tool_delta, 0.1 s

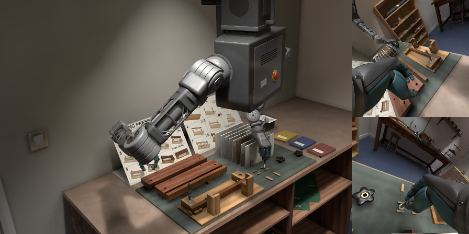R 401 981 1720, 0 100 0, 31 0 -95, 0, tips 15 37 124, 24 54 126, 6 50 125, -10 40 63. L -177 857 1470, 0 100 0, -95 0 -30, 27, tips 15 -25 125, 24 -67 125, 6 -68 125, -10 -40 66. Base. Camera 1059, -2 39 92, 100 6 0

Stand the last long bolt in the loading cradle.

R489503473497500503500t501507498i499494498m500497500r500500497 L500500500500500500501t500500500i500500500m499500500r500500500 B500500500
